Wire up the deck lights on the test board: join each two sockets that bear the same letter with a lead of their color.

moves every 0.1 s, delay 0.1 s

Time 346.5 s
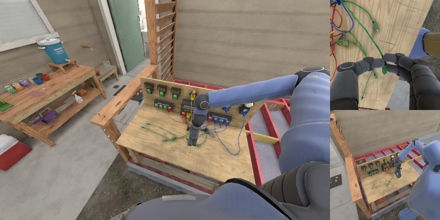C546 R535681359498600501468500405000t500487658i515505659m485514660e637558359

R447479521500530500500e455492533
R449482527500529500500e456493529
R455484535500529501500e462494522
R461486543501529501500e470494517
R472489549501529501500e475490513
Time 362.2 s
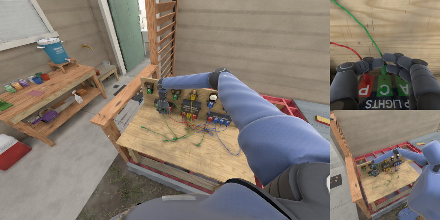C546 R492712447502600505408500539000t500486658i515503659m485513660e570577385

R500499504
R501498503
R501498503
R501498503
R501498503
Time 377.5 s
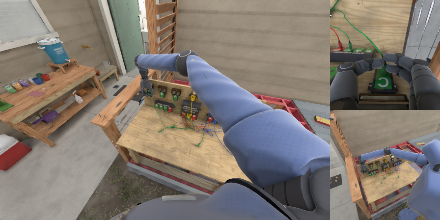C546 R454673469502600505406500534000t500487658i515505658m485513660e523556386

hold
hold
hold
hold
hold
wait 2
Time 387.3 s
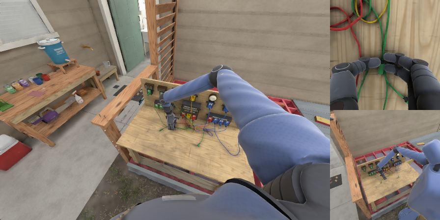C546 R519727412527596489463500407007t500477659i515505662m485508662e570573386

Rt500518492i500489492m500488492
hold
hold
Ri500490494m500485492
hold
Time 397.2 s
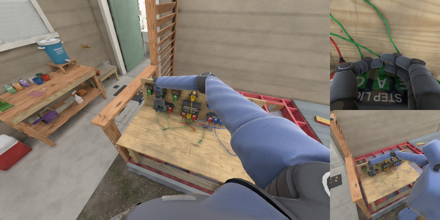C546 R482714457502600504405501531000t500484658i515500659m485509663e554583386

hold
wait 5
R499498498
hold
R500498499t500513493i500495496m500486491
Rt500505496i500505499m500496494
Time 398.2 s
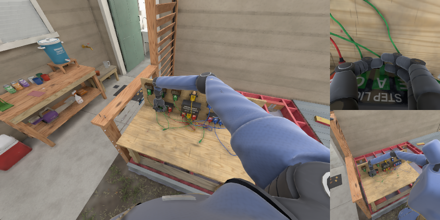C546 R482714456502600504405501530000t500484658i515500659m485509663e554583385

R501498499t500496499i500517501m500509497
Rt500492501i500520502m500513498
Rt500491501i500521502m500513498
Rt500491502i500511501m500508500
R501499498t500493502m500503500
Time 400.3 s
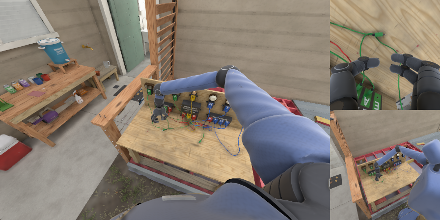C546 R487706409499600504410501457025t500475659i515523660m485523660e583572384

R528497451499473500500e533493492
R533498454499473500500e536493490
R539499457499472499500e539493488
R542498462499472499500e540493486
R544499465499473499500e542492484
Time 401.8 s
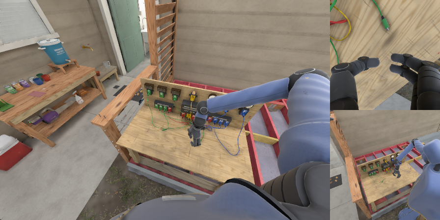C546 R558709367499600500536500407025t500476659i515523660m485523660e650563347

R545516515501475499500e525504473
R535517520501480499500e517512479
R524516520501486499500
R513511516501492500500
R505506511501496500500
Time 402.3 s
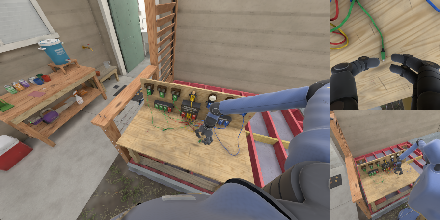C546 R577718376500600500567500426025t500476659i515523660m485523660e656566339

R502502505
R500500500
hold
hold
hold
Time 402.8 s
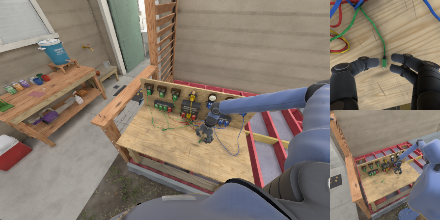C546 R578719378500600500568501427025t500476659i515523660m485523660e656566340

hold
hold
R499498499
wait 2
R499501499500499500500
R498504498
R498509498500498500500
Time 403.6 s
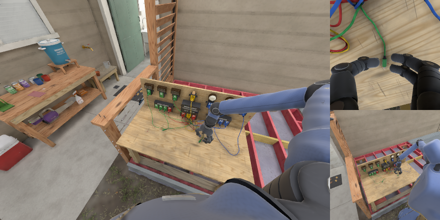C546 R578721378499600500569500428025t500476659i515523660m485523660e656567340

R498513499500497499500
R498514499
R498514499500499500500
R499511499
R499506499
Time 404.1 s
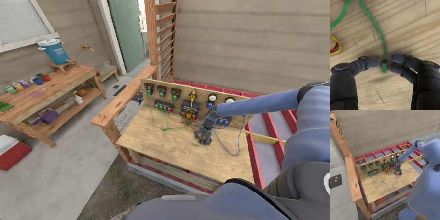C546 R577728378500600500571500430025t500476659i515523660m485523660e653571342

R499502499
hold
hold
Rt500504500i500495500m500495500
hold
Rt500504500m500495500
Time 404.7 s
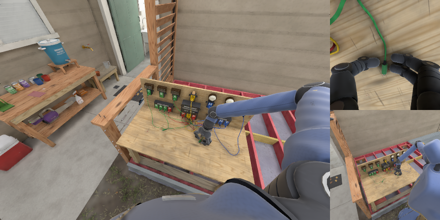C546 R577729378500600500571500430022t500477659i515521660m485521660e653572343

Rt500504500i500495500m500495500
Ri500495500m500495500
Rt500503500m500495500
Rt500504500i500495500m500495500
Rt500504500i500495500m500495500
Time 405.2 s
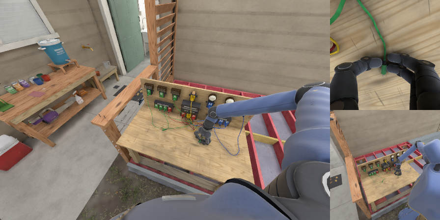C546 R577729378500600500571500430009t500482659i515514660m485514660e653571343

Rt500499500m500501500
Ri500495501m500501500
Ri500495500
Ri500495500
Ri500495500
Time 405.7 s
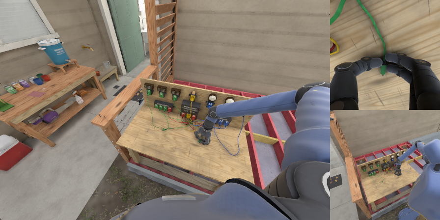C546 R577729378500600500571500430007t500481659i515508660m485514660e653571343

Rt500503499i500499499m500498499
Rt500508496i500496497m500494497
Rt500513493i500493495m500490495
Rt500513493i500492495m500490495
Rt500508497i500495498m500493497
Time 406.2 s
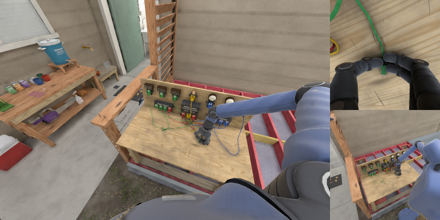C546 R577729378500600500571500430001t500485657i515504659m485513660e653572343

Rt500505498i500497499m500495498
Rm500494498
hold
R499497497
R497494493
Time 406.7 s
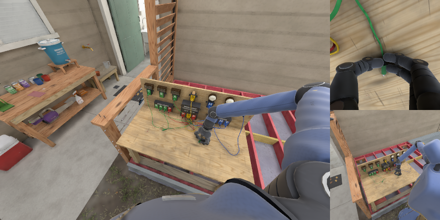C546 R577729378500600500571500430001t500485658i515505659m485513660e653571342

R492490488500501500500
R486485483500504500500e501495500
R479480479500512500500e499495502
R470476477500523500500
R463474478499530500500t500506497i500496498m500493497
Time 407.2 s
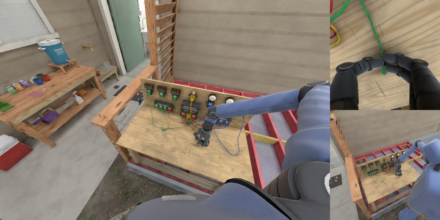C546 R570722370500600500561500421001t500485658i515505659m485513660e653569343

R460476481499533499500t500508496i500495497m500492496
R457477486499534499500t500509495i500493496m500491495e480503521
R455478491499534500500t500510495m500490495e474500525
R455479496499534500500t500511494i500492495m500488494
R454481499499534500500t500512493i500491495
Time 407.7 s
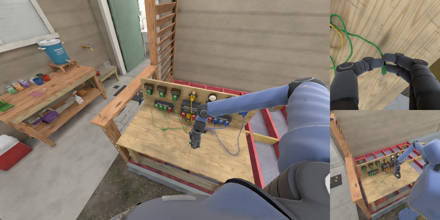C546 R548710363500600500505500400000t500486658i515504659m485513660e641570355

R454482503499533500500m500488494
R455484506499532500500t500512493e464501526
R459486507500530500500m500488494
R464488508500526499500
R473491507500519500500t500513493
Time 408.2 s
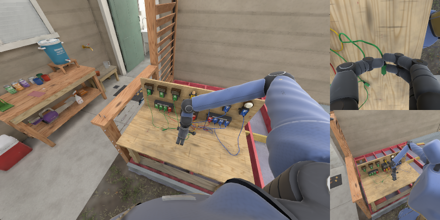C546 R526702366500600500449500414000t500486658i515504659m485513660e622571368

R482494505500511500500
R490496502500505500500t500512493
R495497500500502500500t500508496i500494497m500491496
Rt500506497i500496498m500493497
hold
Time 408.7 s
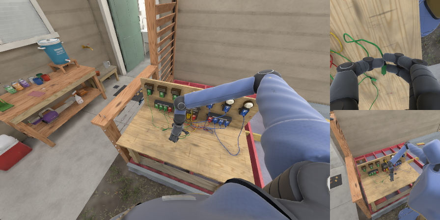C546 R519700368500600500436500423000t500486658i515504660m485513661e618572371

R500499499
hold
hold
R500499499
hold
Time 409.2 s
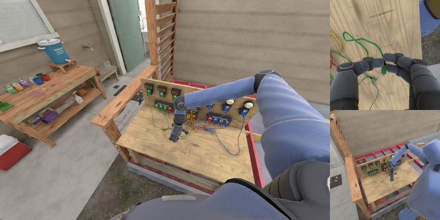C546 R519700368500600500436500423000t500486659i515504660m485513661e618572370

hold
hold
hold
R494499501
R487498503500501500500
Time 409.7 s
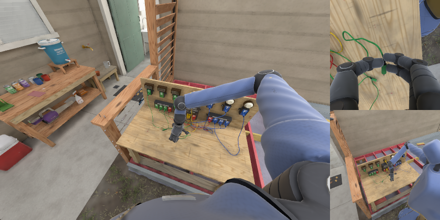C546 R519700368500600500436500423000t500486659i515504660m485513661e617572371

R478498508500504500500
R468497513500508500500e473502513
R458497518501513500500e464501517
R451496524501518500500
R449497530501520501500t500507496i500495497m500492496
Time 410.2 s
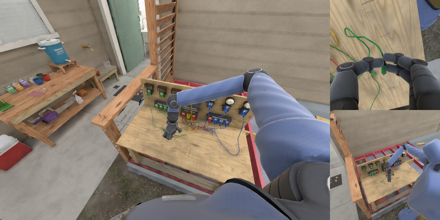C546 R501699377500600501423500436000t500486659i515504660m485513661e600573379

R451497534501521501500t500508495i500494496m500491495
R455498539501521501500t500510495i500493496m500490495
R458498543501521500500t500511494i500492495m500489495e460504510
R464499548502521500500t500512493i500491494m500488494e463503508
R469500551502521501500t500513492i500490493m500487493e466503506
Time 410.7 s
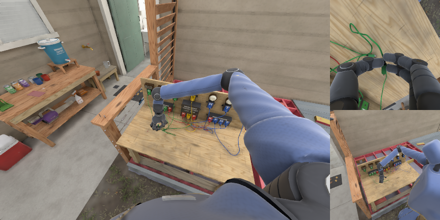C546 R479699397500600501406500467000t500486659i515504660m485513661e578576385

R476502555502521501500
R482503557502521500500
R486505559503521500500i500490494m500487493
R489506559503521500500
R494510557502520500500e467509500
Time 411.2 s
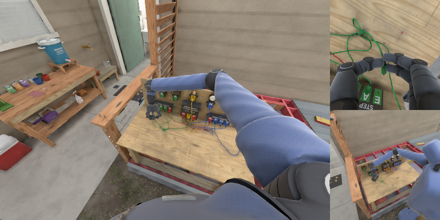C546 R468703430501600503400501510000t500486659i515504660m485513661e560580386

R497514554502519500500e464510499
R499518543503515500500e467513498
R500521531503511500500
R502518517502506500500
R502513508502503500500
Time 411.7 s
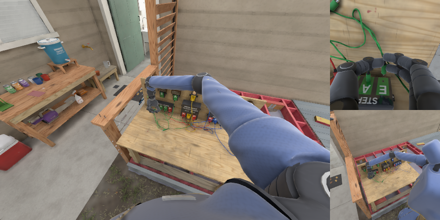C546 R468712450502600503406501534000t500486659i515504660m485513661e546585385

R502506503t500512493i500491494m500488494
Rt500508495i500494496m500491495
Rt500506497i500495498m500492497
hold
Ri500495497
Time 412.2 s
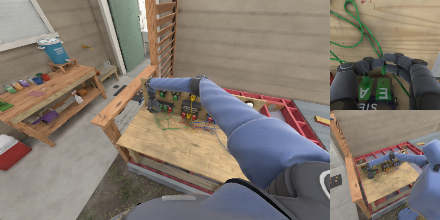C546 R468714452502600505406500535000t500486659i515504661m485513661e545586385

hold
hold
R501499500
R501499502
R501498504
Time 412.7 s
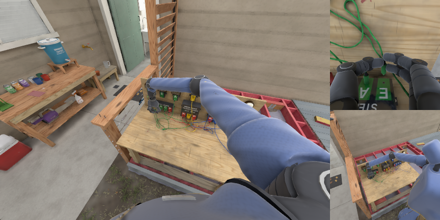C546 R468714452502600505406500535000t500486659i515504661m485513661e545586385

R500498504
R500498503500499500500
R501499503
R501498504
R501498503
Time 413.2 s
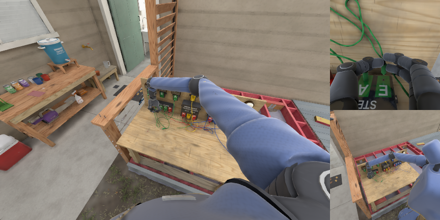C546 R469714455502600505406500534000t500486659i515504661m485513661e544586385

R501498503
R501499503
R501499504
R501498504
R501498503
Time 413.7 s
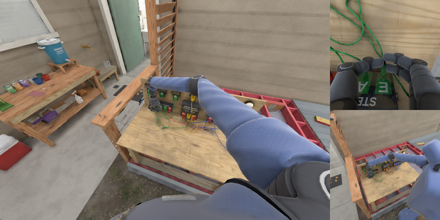C546 R470714458502600505406500534000t500486659i515504661m485513661e542586384

R501498503
R501498503
R502498504t500508496m500492496
R503499505t500509495i500493496m500491495
R503499507t500510494i500492495m500490494
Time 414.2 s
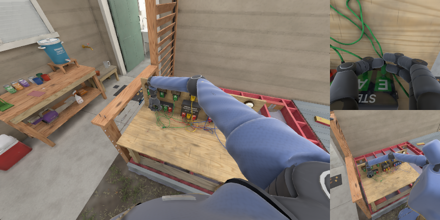C546 R471714460502600505406500534000t500486659i515504661m485512661e541586385

R503499508t500512493i500491494m500489494
R503499508t500513493i500490494m500488494
R504498509t500514492i500489493m500487494
R499499497m500487493
R499499495
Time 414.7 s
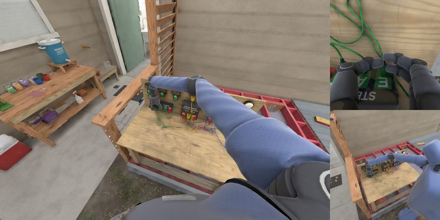C546 R471714461502600506406500534000t500486659i515503660m485512661e541586385

hold
hold
hold
R499499497
R499498498500500500500
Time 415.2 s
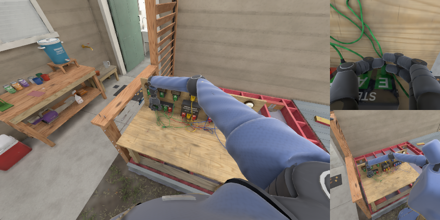C546 R471714460502600505406500534000t500486659i515503660m485512661e541586384

hold
hold
hold
R499498498
hold
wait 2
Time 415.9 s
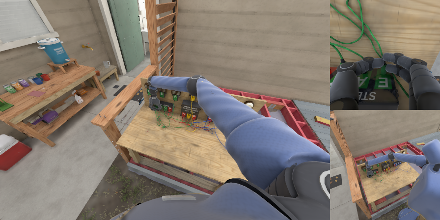C546 R471714460502600505406500534000t500486659i515503660m485512661e541586384

hold
R500499497t500511493i500493494m500490494
R500499496t500502497i500504498m500499497
R499499496499500500500t500492500i500516499m500508499
Rt500489502i500518500m500510500
R499498497t500488502i500517500m500510500
R500498498t500493500i500508500m500508500
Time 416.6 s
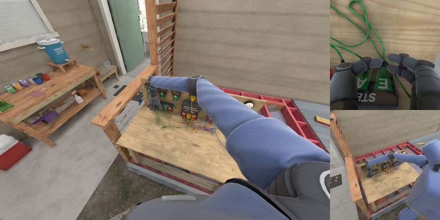C546 R470714460502600504406500534022t500477659i515522660m485522660e541586384

Rt500495499i500503500m500506500
Rt500497500
hold
Rm500500501
R501499498
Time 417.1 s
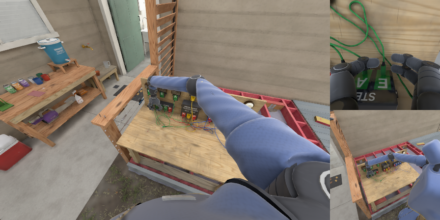C546 R470714460502600504406500534027t500475658i515523660m485526660e540586384

R500495495m500498500
R499490489m500498500
R496485478t500500501m500498500
R493482467t500502500m500498500
R492479454
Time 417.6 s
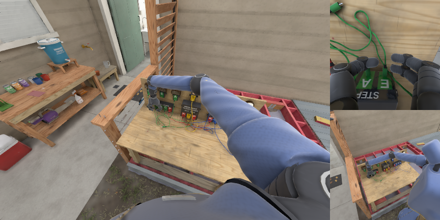C546 R469709451502600505406500534027t500474659i515523660m485524660e549584385

R495476444e528494502
R500472441e529484503
R506468442e528473504
R516462447e533473502
R524457455498500499500e537476499
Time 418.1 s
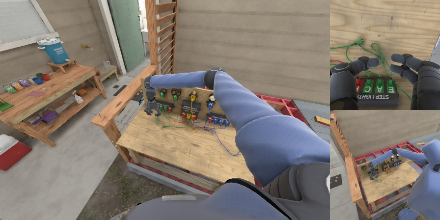C546 R473691421501600507406499534025t500475659i515523660m485523660e568573387

R532452466e540475497
R536450477e542473495
R542450490
R545453501
R547460516
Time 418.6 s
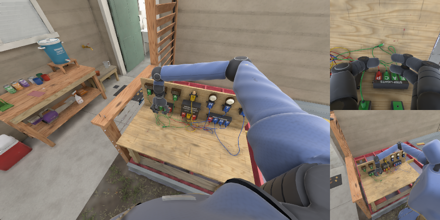C546 R491668414501600506406499534025t500475659i515523660m485523660e592559383

R547470529e534479489
R543484540e521466493
R536496546e506454497
R526502544e495459500
R517506536501499500500e489473502
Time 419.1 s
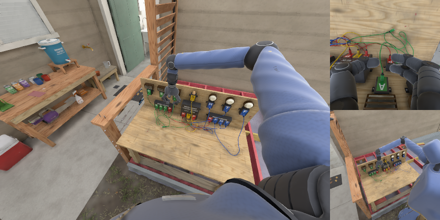C546 R512661434502600504406500534025t500475659i515523660m485523660e599541380

R510506525e492490502
R506503514e494499502
R503501505e498503501
R501499501
hold
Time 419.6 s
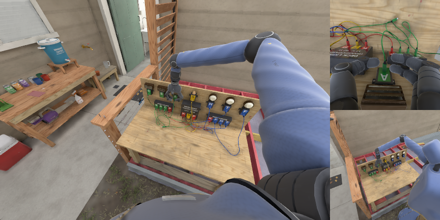C546 R516664442502600505406500533025t500475659i515523660m485523660e598537380

hold
R498499498
hold
R498499498
R498498498
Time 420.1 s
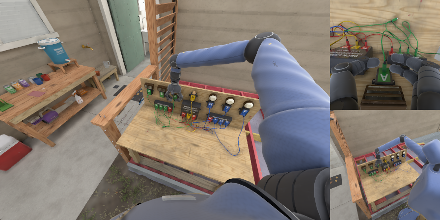C546 R516664442502600505406500533025t500475659i515523660m485523660e598537380

R498498498
hold
hold
R500499500
R500501501501501499500
R501504504
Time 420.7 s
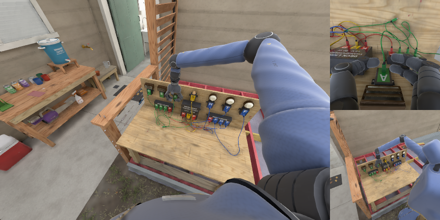C546 R516664442502600505406500533025t500475659i515523660m485523660e597537380

R502506506
R503509507
R503511507
R502512505
R501510502
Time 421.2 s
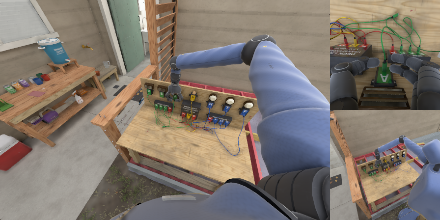C546 R517669446503600505406501534025t500475659i515523660m485523660e595541381

R500506500
R499503499
hold
hold
hold
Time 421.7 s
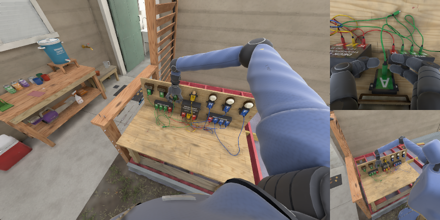C546 R518673447503600506406500534025t500475659i515523660m485523660e595543382

hold
hold
R500498499
hold
R500498499
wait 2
Rt500504500i500496501m500496500
Rm500495500
Rt500504500i500495500m500495500
Rt500504500i500494500m500495500
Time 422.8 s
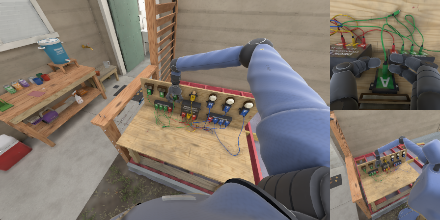C546 R518672447503600506406500534018t500479659i515520660m485519660e595543381

Ri500494500m500495500
Rt500504500i500495500m500499500
Rt500504499i500495499
Rt500504499i500494499m500501499
Rt500504500i500495500
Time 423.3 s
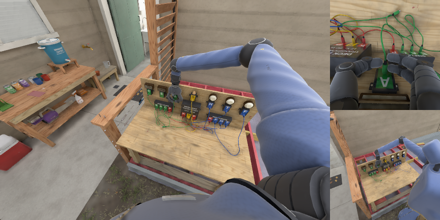C546 R518672447503600506406500534007t500485659i515511660m485518660e595543381

Rt500504500i500495500
Rt500504500i500495500
Rt500499500i500494500
Ri500494499
Rt500507496i500494496m500494498
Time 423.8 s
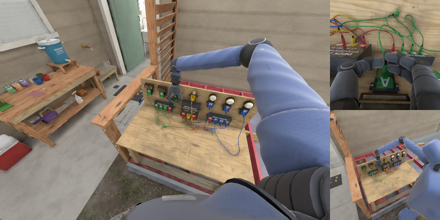C546 R518672447503600506406500534005t500485659i515508661m485518660e595543381

Rt500515491i500489492m500489495
Rt500520486i500485489m500484492
Rt500519487
hold
Rt500515491i500488493m500488494
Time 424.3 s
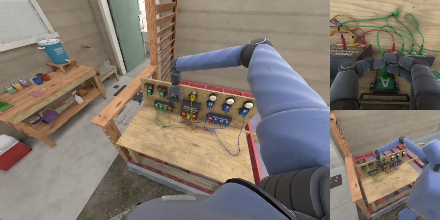C546 R518672447503600506406500534000t500489658i515506659m485516659e595543381

Rt500511493i500491495m500490496
Rt500508495i500494496m500493497
Rt500510494i500492495m500492496
Rt500513492i500490494m500489495
R498499497t500515491i500488493m500488494
R498499494t500516489i500486491m500486493
